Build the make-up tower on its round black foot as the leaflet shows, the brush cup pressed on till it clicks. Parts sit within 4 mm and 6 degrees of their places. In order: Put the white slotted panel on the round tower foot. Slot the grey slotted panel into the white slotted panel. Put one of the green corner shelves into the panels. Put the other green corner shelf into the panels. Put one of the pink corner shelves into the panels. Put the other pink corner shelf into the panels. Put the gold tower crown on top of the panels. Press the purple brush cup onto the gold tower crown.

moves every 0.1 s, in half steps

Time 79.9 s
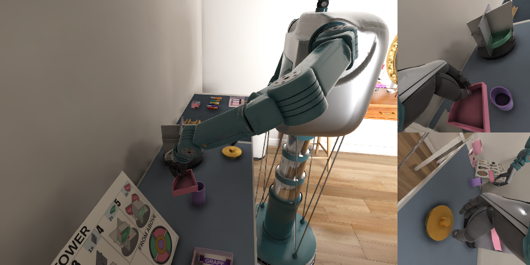C530 R541647485461590519457500410044t515517625i524577626m507577625e611599556 L479628400509599506577497437000t515461624i524448625m507447625e547541356

L458462551498458499500
L462462551501460498500e465468529
L464464551501460498500e478492522
L465464556501458498500
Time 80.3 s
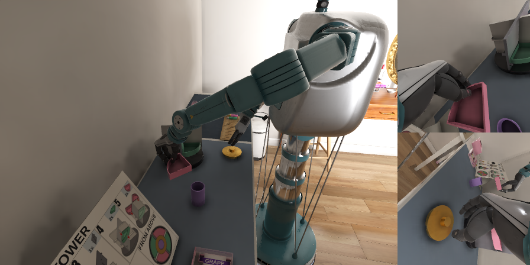C530 R541647485461590519457500410044t515517625i524577626m507577625e611599556 L471620412508599508592496461000t515461624i524448625m507447625e540534361

L461456567500452500500
L459450579500446500500
L463448587500444500500
L468450591500444500500
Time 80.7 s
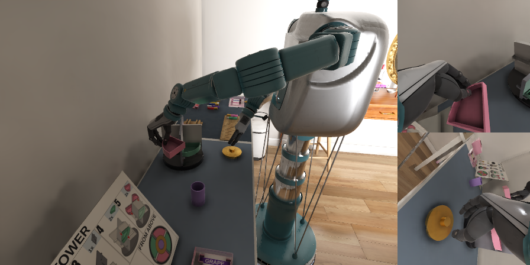C530 R541647485461590519457500410044t515517625i524577626m507577625e611599556 L463610428505599510600496497000t515461624i524448625m507447625e532534372

L471454594500444500500e452488596
L475464595501444498500e452490613
L476486593501446498500e462502622
L479514584499452497500
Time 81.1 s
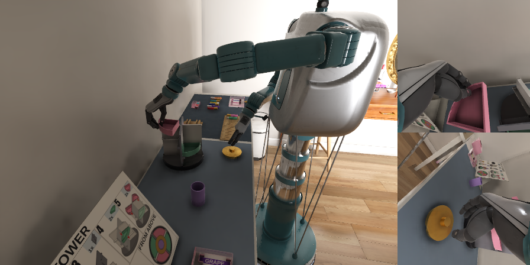C530 R541647485461590519457500410044t515517625i524577626m507577625e611599556 L457603447501599512593495537000t515461624i524448625m507447625e522533395

L484546568500462500500
L490572549500470500500
L494582530500482500500
L497576516500492500500
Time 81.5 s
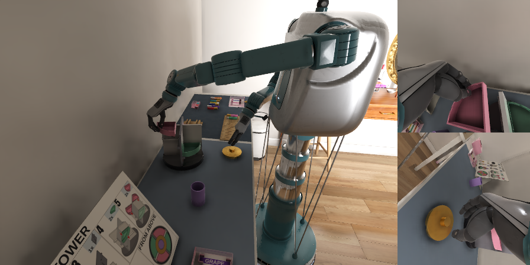C530 R541647485461590519457500410044t515517625i524577626m507577625e611599556 L454616459500599512582494557000t515461624i524448625m507447625e522543416

L496558505499496502500
L497538501
L500520500
hold
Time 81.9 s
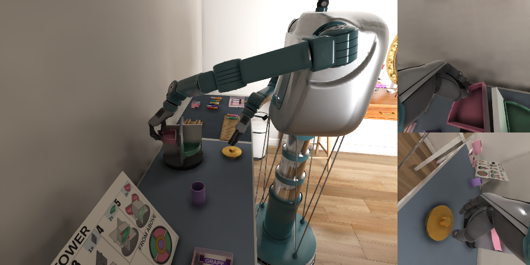C530 R541647485461590519457500410044t515517625i524577626m507577625e611599556 L454625460499599511581494559000t515461624i524448625m507447625e523549421

hold
L498500499
hold
hold
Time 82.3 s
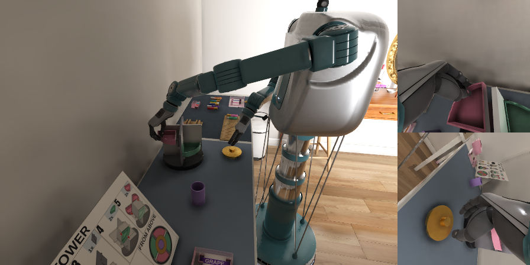C530 R541647485461590519457500410044t515517625i524577626m507577625e611599556 L454625460499599511581495558000t515461624i524448625m507447625e524549421

L509510511499504496500
L517520520498508493500
L520522523500508494500
L517518520499506496500
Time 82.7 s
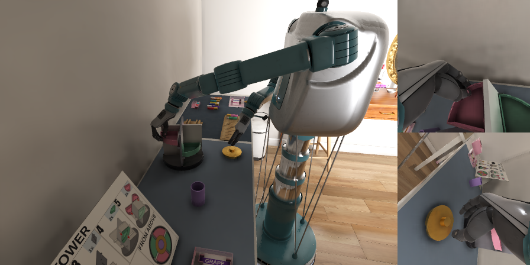C530 R541647485461590519457500410044t515517625i524577626m507577625e611599556 L456629463503599511583492555000t515461624i524448625m507447625e524551423

L511516512
L505514504
L502510501
hold
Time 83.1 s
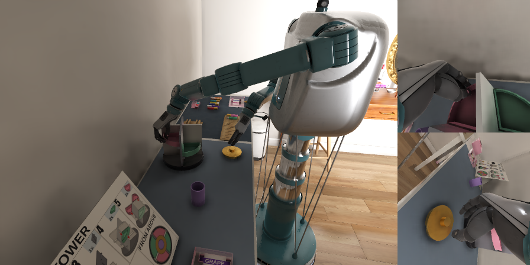C530 R541647485461590519457500410044t515517625i524577626m507577625e611599556 L458632464504599510584491554000t515461624i524448625m507447625e525553425

L499502502
hold
hold
L500500500
hold
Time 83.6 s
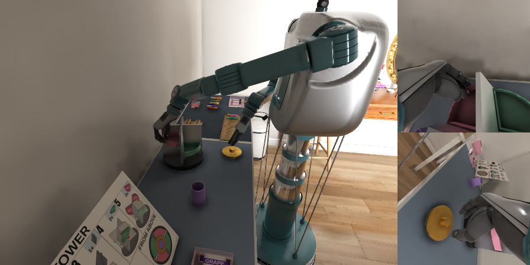C530 R541647485461590519457500410044t515517625i524577626m507577625e611599556 L458632465504599510584491554000t515461624i524448625m507447625e526553426

hold
Lt501495498i499502499m500503498
Lt499500500i500501500m500501500
Lt500501500i500499500m500499500
Lt500501500i500498500m500498500
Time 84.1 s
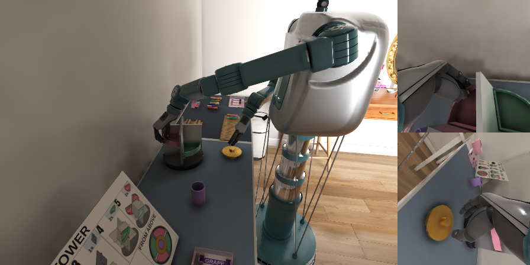C530 R541647485461590519457500410044t515517625i524577626m507577625e611599556 L458632465504599510584491554001t515463625i524447625m507447625e526553426

Lt500502500i500497500m500497500
Lt500502500i500497500m500497500
Lt500506500i500493500m500493500
Lt500504500
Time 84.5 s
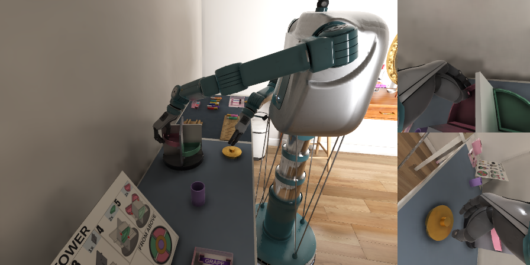C530 R541647485461590519457500410044t515517625i524577626m507577625e611599556 L458632465504599510584491554008t515465625i524443625m507442625e526553426

hold
hold
hold
hold
R500516500t500503500i500498500m500499500 L500484500t500505500i500495500m500495500e492482493
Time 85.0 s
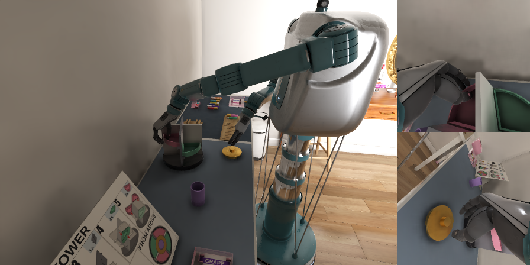C530 R541647485461590519457500410044t515517625i524577626m507577625e611599556 L458632465504599510584491554015t515468625i524439625m507438625e526553426

R500532500t501508499i499495499m499497499 L501466498500502500500t500511500i500489500m500490500
R500544500t500503500i500497500m500497500 L499462485500510500500t500515500i500485500m500485500
R501548498t500504499i500497499m500498499 L497470470498520499500t500517500i500483500m500483500
R501544498t500498500i501500500m500498500 L495484446497526501500t500518500i500483500m500482500
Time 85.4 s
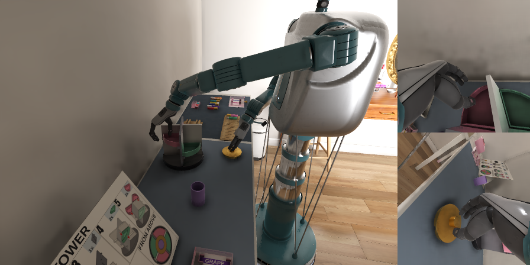C530 R541657485461590519457500410035t515523624i524572625m507574625e612600554 L458625460504600509589492546050t515485625i524420625m507420625e523547418

R500534500t500501500i500497500m500498500 L495498425497532501500t500515500i500485500m500485500
R500518500t500506500i500493500m500493500 L496512408497534501500
Rt500509500i500495500m500490500 L502522404497534501500e510490406
Rt500503500i500495500m500496500 L519526405497536501500
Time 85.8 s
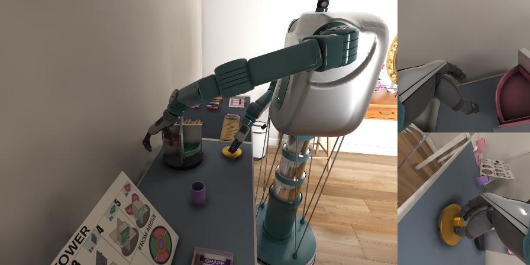C530 R541660485460590518457499410025t515527624i524568625m507566625e612600553 L458628441505600506597494523074t515497625i524408625m507408625e523545398

Rt500498500i500495500m500496500 L536526411497538503500t500501500
Rt500505499i500497499m500498499 L553526416497538503500
Rt501513497i499496499m500495498 L565524423497538501500
Rt501519495i499495498m499493497 L572522429497536501500
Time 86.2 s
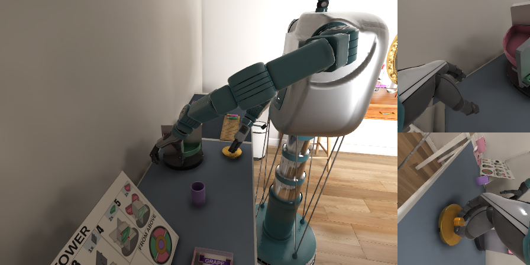C530 R541660485460590518457499410022t515528624i523565625m507565625e612600553 L470633423503600502600497494075t515498625i524408625m507408625e531543377

R501504503502500501500 L574522434499536504500e549494421
Rt501517495i499493498m500492497 L579524438499534504500e553492427
L581522440499534502500
R499502502 L574520447499530502500
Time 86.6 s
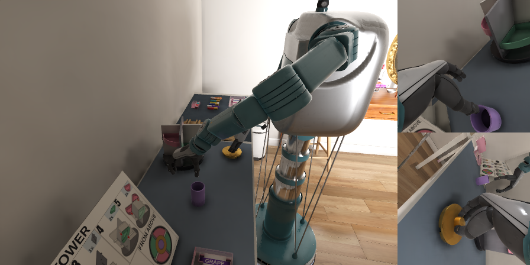C530 R541660485460590519457500410021t515529624i523565625m507565625e613600553 L486637410501600501595499469075t515498625i524408625m507408625e542542361

L565516456499526502500
L548512469500520500500
L532508479500512500500
L516504489500506500500
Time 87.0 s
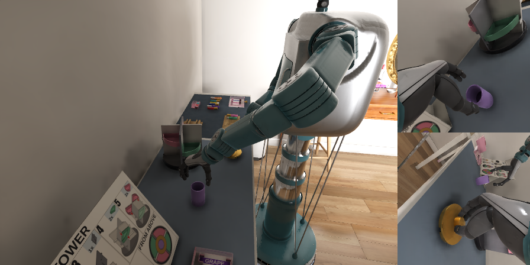C530 R541660485460590519457500410021t515529624i523564625m507565625e613600553 L496639404500600500591500458075t515498625i524408625m507408625e551542353

L508502496
hold
hold
hold
R499484502
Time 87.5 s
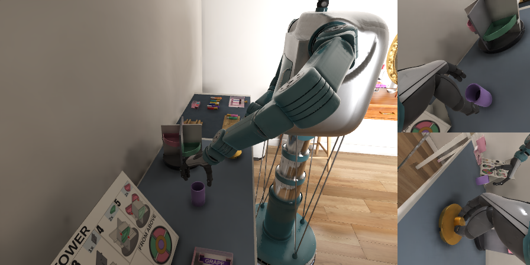C530 R541660485460590519457500410021t515529624i523564625m507565625e613600553 L496640404500600500590500457075t515498625i524408625m507408625e552542352

R494462504501502498500
R477436511500506500500t501511497i500496499m499494498
R460422519500510500500
R445418526500512500500t501513496m499493497
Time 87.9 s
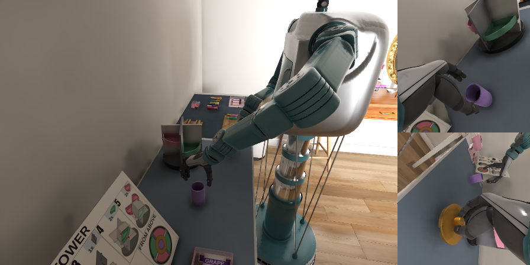C530 R536648487461590520454500411021t516529624i524565625m506565625e610599555 L496640404500600500590500457075t515498625i524408625m507408625e552542352

R437418532500514500500t501515496i499494499m500492497
R432418534499516502500t501517495m500491497
R431418532499518502500i499493498
R429418525500518500500
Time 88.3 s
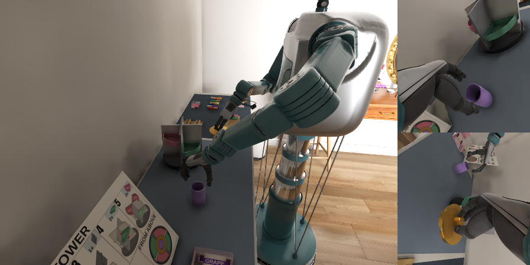C530 R524633493463590524445499416021t516529624i524565625m506565625e600597556 L496640404500600500590500457075t515498625i524408625m507408625e552542352

R427418516500518500500
R428416508499518502500
R429414500499520502500
R428414487500520500500e411466462
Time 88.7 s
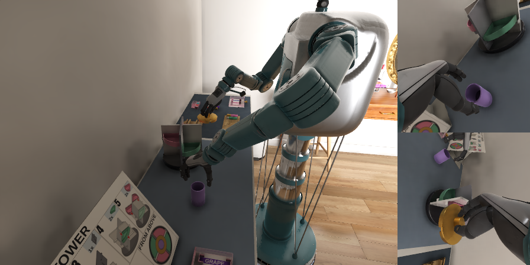C530 R507613496467590529433499426021t516529624i524565625m506565625e585593550 L496640404500600500590500457075t515498625i524408625m507408625e552542352

R430416477500518500500e404454464
R433416467501518503500e412450452
R435418460501518503500
R440424453499518502500
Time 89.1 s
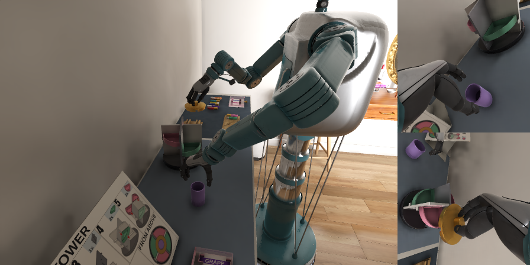C530 R493595490470590533424499436021t516529624i524565625m506565625e566583540 L496640404500600500590500457075t515498625i524408625m507408625e552542352

R443436448499516502500e431434448
R447464451499514502500e439430467
R452496459499512502500e454440479
R464538467499510502500e473460491
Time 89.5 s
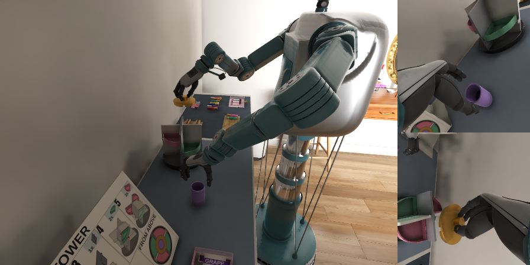C530 R482587480474589536417498444021t516529624i524565625m506565625e554570531 L496640404500600500590500457075t515498625i524408625m507408625e552542352

R475570475499508502500e483474501
R485586487e491484510
R493588496e494490513
R498572499498500499500e496492511
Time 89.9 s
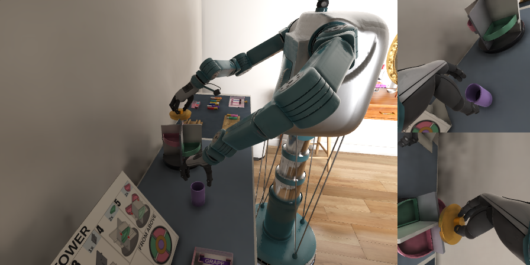C530 R478601476475589538415498448021t516529624i524565625m506565625e551565531 L496640404500600500590500457075t515498625i524408625m507408625e552542352

R500548500e496492507
R500524500e496492507
R502510501e496492507
Re494490504
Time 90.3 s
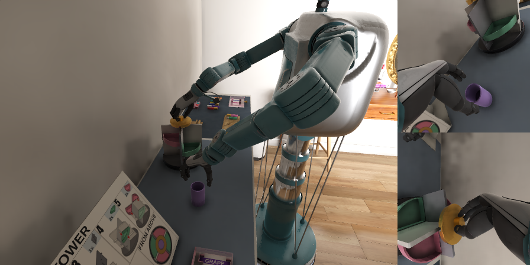C530 R478610476475589537415498448021t516529624i524565625m506565625e550563532 L496640404500600500590500457075t515498625i524408625m507408625e552542352

hold
Rt500516495m500490496
R500500500
hold
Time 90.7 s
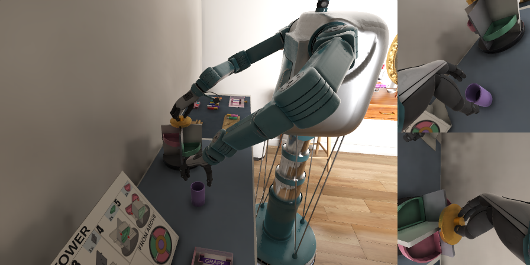C530 R478610476475589537415498448021t515529624i524565625m507565625e550562533 L496640404500600500590500457075t515498625i524408625m507408625e552542352

hold
R501508503
R501516503
R501518503
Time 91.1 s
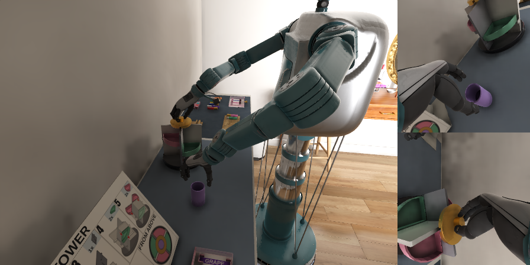C530 R478612477475589537415498448021t515529624i524565625m507565625e550563533 L496640404500600500590500457075t515498625i524408625m507408625e552542352

R500514500
R500508500e497494503
R501504498e494488504
Re497492503
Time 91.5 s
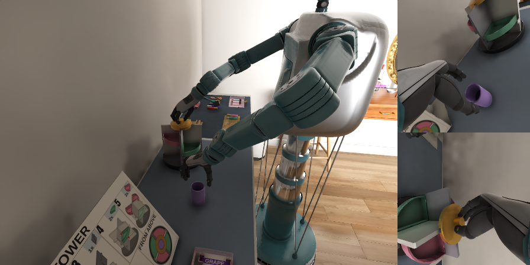C530 R478614477475589537415498448021t515529624i524565625m507565625e550563533 L496640404500600500590500457075t515498625i524408625m507408625e552542352

R500500500
hold
hold
R499504497497500501500
R499508497t500512497i499495499m499492497e497494501
